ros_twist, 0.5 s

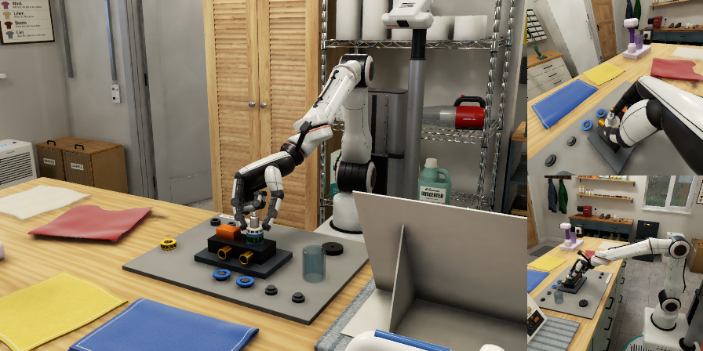R 713 -19 115, 60 25 -76, 38 -92 0, 18, tips 22 37 177, 21 91 179, 9 62 95, -14 58 86, -31 57 78. Base. Camera 1719 571 578, -84 -47 -29, -48 88 -2

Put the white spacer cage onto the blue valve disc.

twist: {linear: {x: 0.001, y: 0.000, z: 0.001}, angular: {x: 0.00, y: 0.00, z: 0.00}}
gripper: {position: 0.029}
thumb: {thumb_x: -0.001, thumb_y: -0.027, thumb_z: 0.002}
index: {index_x: -0.001, index_y: 0.032, index_z: 0.003}
middle: {middle_x: 0.001, middle_y: -0.001, middle_z: 0.005}
ring: {ring_x: 0.000, ring_y: 0.000, ring_z: 0.004}
little: {little_x: 0.000, little_y: 0.000, little_z: 0.000}
cmd_vel: {linear: {x: 0.000, y: 0.000}, angular: {z: 0.000}}
